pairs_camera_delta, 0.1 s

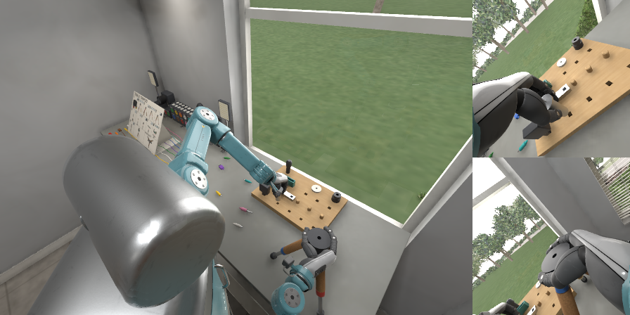R 248 229 680, 10 -58 81, 99 2 -10, 36, tips 16 21 123, 24 75 125, 7 68 125. L 188 158 975, 6 76 64, -71 48 -51, 16, tips 16 -32 124, 24 -62 125, 7 -63 125. Base. Camera 863, -6 -76 -65

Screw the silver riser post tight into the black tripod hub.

R: position x=+0 y=+0 z=+0 rotation rx=-0.2 ry=+0.4 rz=-0.7 grip=-15 thumb thumb_x=-3 thumb_y=+20 thumb_z=-4 index index_x=-1 index_y=-12 index_z=-2 middle middle_x=+0 middle_y=-9 middle_z=-3 | L: position x=-1 y=-8 z=-6 rotation rx=+0.0 ry=+0.0 rz=+0.1 grip=-15 thumb thumb_x=+1 thumb_y=-16 thumb_z=-5 index index_x=-1 index_y=+9 index_z=-3 middle middle_x=+0 middle_y=+9 middle_z=-4 | base forward=+0 left=+0 turn_left=+0.0
